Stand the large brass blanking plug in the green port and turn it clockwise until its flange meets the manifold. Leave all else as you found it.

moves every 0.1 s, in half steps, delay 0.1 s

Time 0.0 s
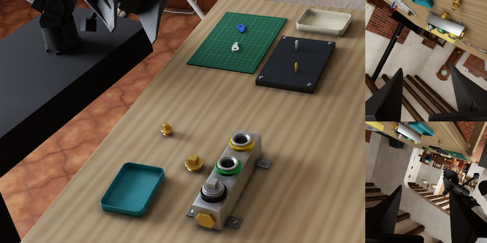C538 R398609390590523536458525587075 L468614456538523410569557544075

hold
L504502488506498508500
L509504467513496522500
L514508436528492536500
L516516408545488549494
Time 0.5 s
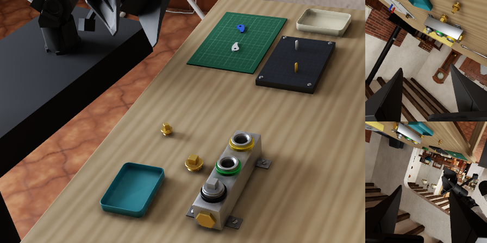C538 R398609390590524536458525587075 L469615454537527411566560546075

L515530394560488551500
L513544390573488544485
L514556395584490532500
L516566401589494518490
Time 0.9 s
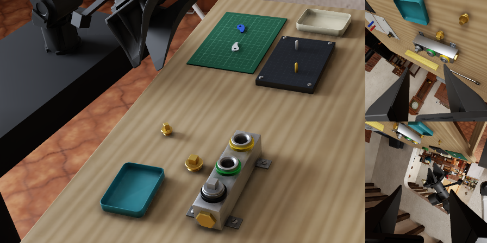C538 R398609390590523536458525587075 L472620438531561427544558568054

L517572417586498503500
L516574432579504493496
L513564456564508489500
L512550475546510489500
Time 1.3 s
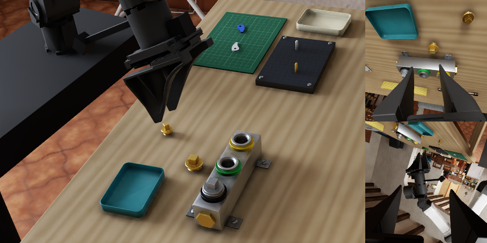C538 R398609390590523536458525587075 L478631420531589468539519590040

L506532488531508492500
L502518496
hold
hold
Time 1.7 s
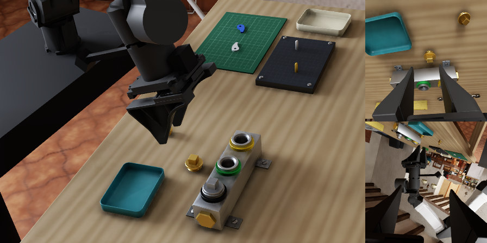C538 R398609390590523536458525587075 L479636417534592480542504591040

L499506506506502501497
L510514503504498502500
L521526502504496502495
L529534499502492503500
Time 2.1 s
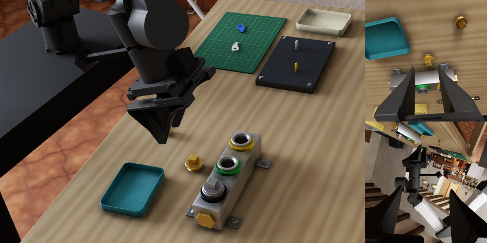C538 R398609390590524536458525587075 L480636417534592480542504591037

L535538497500490503500
L536534492500488503500
L532530487
L526524484498492501500
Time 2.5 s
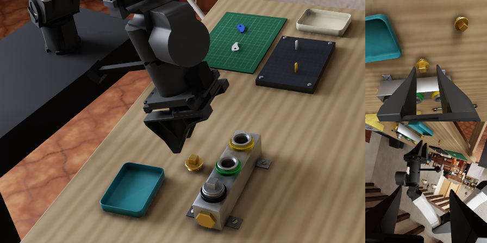C538 R398609390590523536458525587075 L485643417533593484537503593032

L521518488500494500497
L513512491
hold
hold
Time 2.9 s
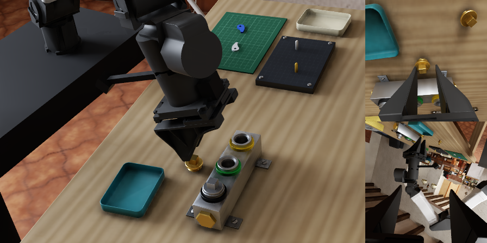C538 R398609390590523536458525587075 L487646416533593485535503594029

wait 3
L510502490499496498500
L512504486498496497495
L511508487498498497500
L507512490
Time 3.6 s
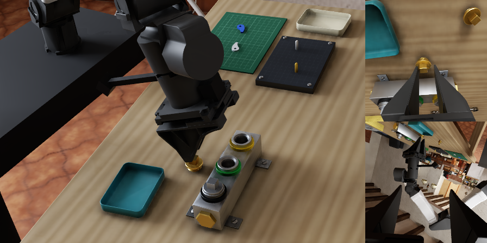C538 R398609390590523536458525587075 L487646415534593485535503594024

L506512491498500497500
L504512495
L502512499
hold
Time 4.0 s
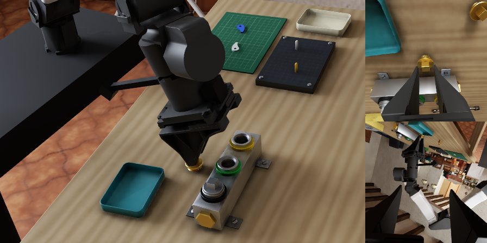C538 R398609390590523536458525587075 L488647413535592483535504594024

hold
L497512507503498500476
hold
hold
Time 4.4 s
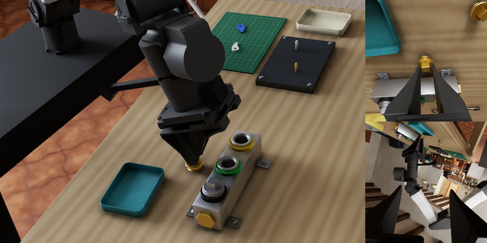C538 R398609390590524536458525587075 L488647414535592483534504594011

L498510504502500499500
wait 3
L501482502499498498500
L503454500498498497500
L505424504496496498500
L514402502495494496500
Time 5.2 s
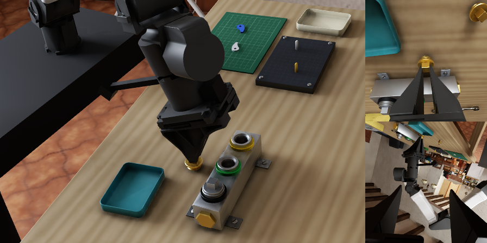C538 R398609390590523536458525587075 L488646414535592483534504594011

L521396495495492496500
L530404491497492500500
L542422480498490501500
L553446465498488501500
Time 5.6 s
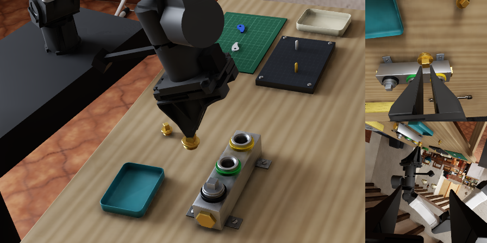C538 R398609390590523536458525587075 L489633415534593485532504595005

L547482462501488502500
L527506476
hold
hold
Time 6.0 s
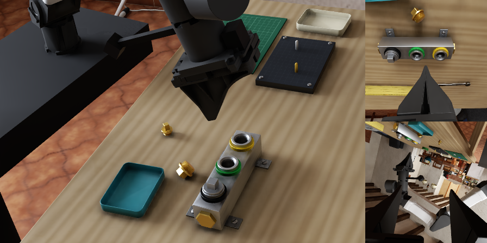C538 R398609390590523536458525587075 L497626409536592485527506596000

hold
L500500500500500500500
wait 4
L498502501500498500515
L487504502500488493500
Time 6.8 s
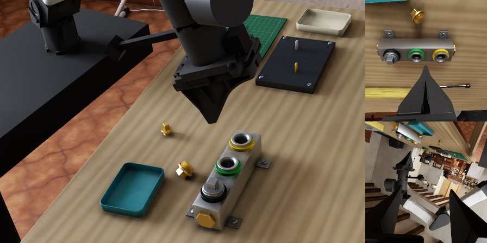C538 R398609390590523536458525587075 L497626409535593485527505596002

L472510502498472484528
L448520503500454473500
L431526500499444464509
L430542498500436458500
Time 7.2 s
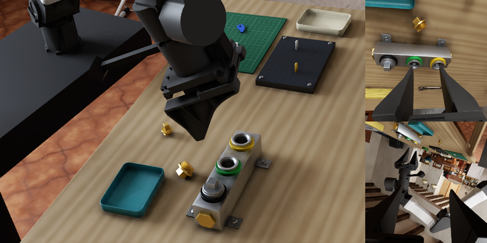C538 R398609390590523536458525587075 L491630409545589494510502599046

L441552500500436458500
L463546497499442461500
L479544498501450467500
L490540500504462475500
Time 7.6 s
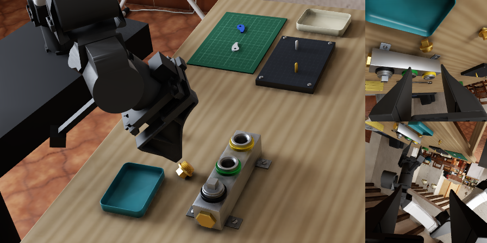C538 R398609390590524536458525587075 L481637408562577514474504596046

L497530500503474480500
L502516499
L503508498500492493500
hold
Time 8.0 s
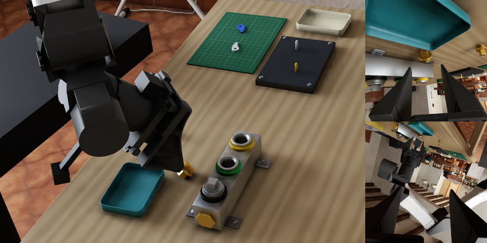C538 R398609390590523536458525587075 L480642409566571524461505592046

hold
L515516507503498498500
L528530512504496499497
L529538514504494499500
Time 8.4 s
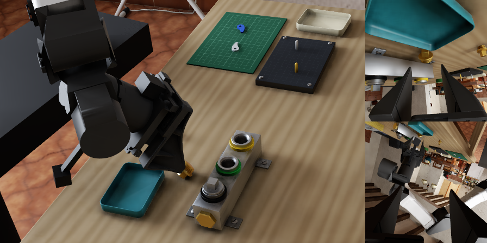C538 R398609390590524536458525587075 L482643409566571525459506591046

L526540516504492499500
L516536516
L508530511
hold
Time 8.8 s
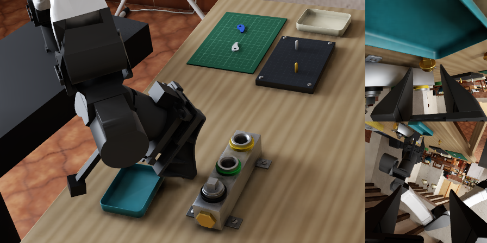C538 R398609390590523536458525587075 L485647410565571527456506590043

L505514507502498499500
L505512507
hold
L503512508503498498495
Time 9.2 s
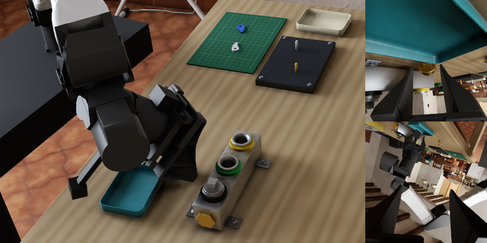C538 R398609390590523536458525587075 L485648410565571527456506590043

L496512508505498497500
L491514509507500495500
L493514510508500494500
hold
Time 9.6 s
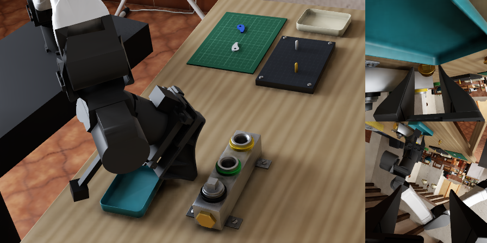C538 R398609390590523536458525587075 L484649410566570528455506589038

hold
hold
L497510507506500498462
hold
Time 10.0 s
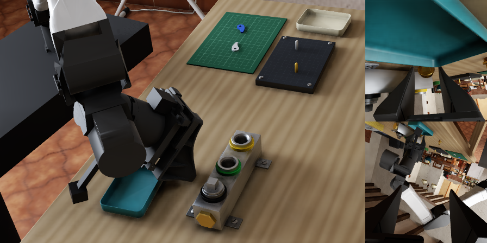C538 R398609390590523536458525587075 L484649410567569529456506589038

hold
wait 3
L501490502497498507500
L506472501491496519500
L506456505479492539500
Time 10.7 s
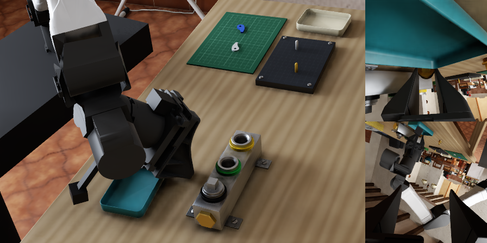C538 R398609390590523536458525587075 L484649411566569530455505589024

L510440510466486556500
L513436515457484564500
L513442518451484566500
L511454519451484566500
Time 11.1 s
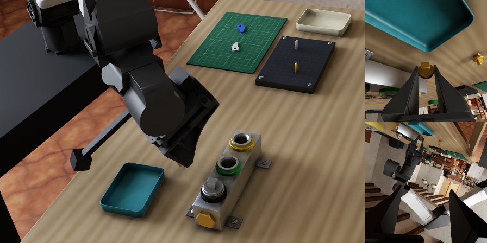C538 R398609390590523536458525587075 L485645414542588522448503585024

L507466524451486566500
L504486529451486566500
L501500533451484566500
L504506529447484564500
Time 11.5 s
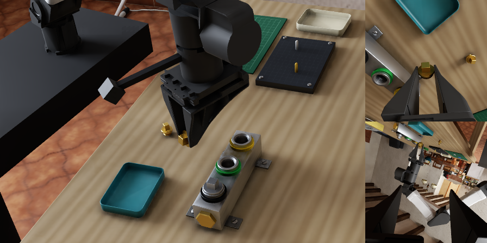C538 R398609390590523536458525587075 L487640417504600497439505579024

L506510523445484561500
L505522518450486555500
L502532516457488547500
L498532511468490535500
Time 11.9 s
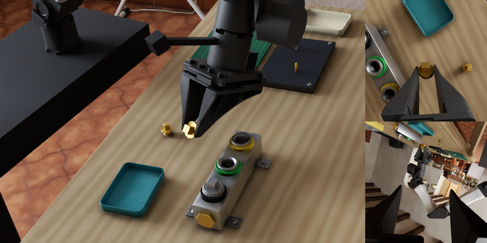C538 R398609390590523536458525587075 L488641421473590466430506572024

L496526505476492525500
L497516502486496515500
hold
hold
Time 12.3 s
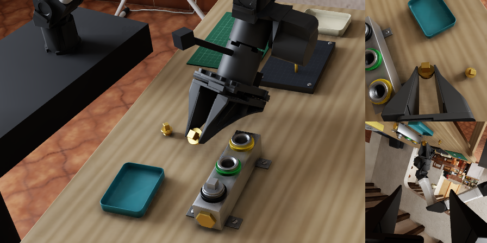C538 R398609390590523536458525587075 L489645423462579452426505567024

hold
L502510496
L505516494
L508520494495500503500
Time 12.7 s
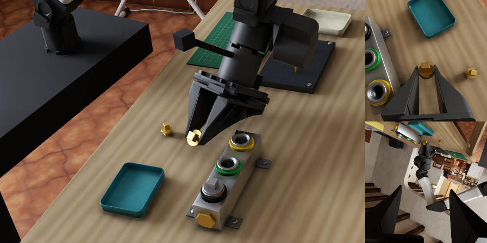C538 R398609390590523536458525587075 L488646423461579452426505567024

L513516494495498503500
L511512492
L508510494
L507508495495500503500
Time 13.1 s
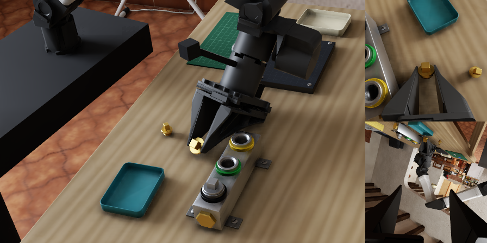C538 R398609390590523536458525587075 L489649422460578452426503567024

hold
hold
hold
L503498498497498502513
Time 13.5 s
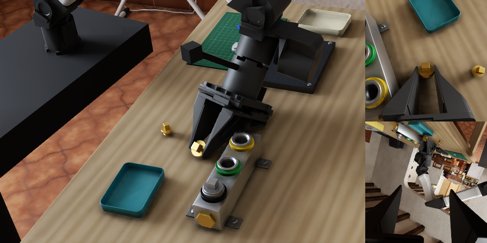C538 R398609390590523536458525587075 L489650422459578452426503568024

hold
hold
L500500497
hold
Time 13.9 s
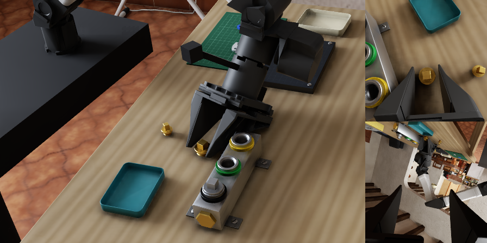C538 R398609390590523536458525587075 L489650422460578452426504567037

hold
L501482494500508493507
L499466488500518483500
L503456490500534466500
L506450491500550451500
L510446490498564438500
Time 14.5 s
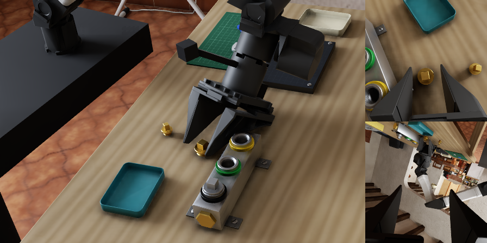C538 R398609390590523536458525587075 L488649422460581457433506574044

L514448485495572430500
L513456484494578429500
L509472491498578428497
L507482500502576430497
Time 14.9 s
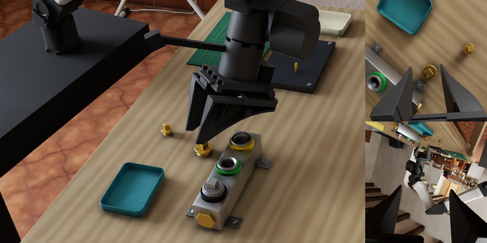C538 R398609390590523536458525587075 L489643422474592470465520591044

L507488503502576430494
L505494504503576432500
L504500502504574433497
L504504499503566439500
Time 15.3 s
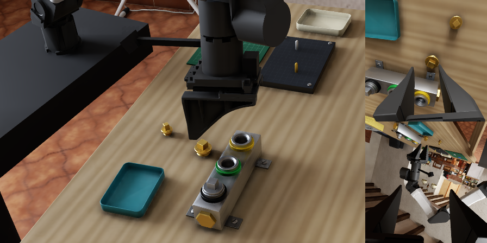C538 R398609390590523536458525587075 L490641422504597477524521595038

L505508497502558447500
L507508495501544460500
L505506497502532472500
L502502496500518483500
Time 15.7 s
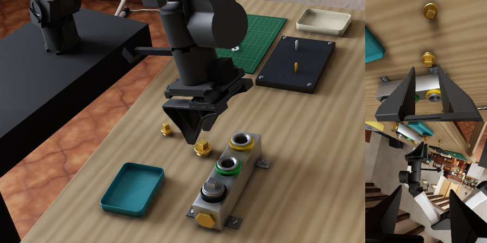C538 R398609390590523536458525587075 L490643422525594475559506580035

hold
hold
hold
L506512505500496497489
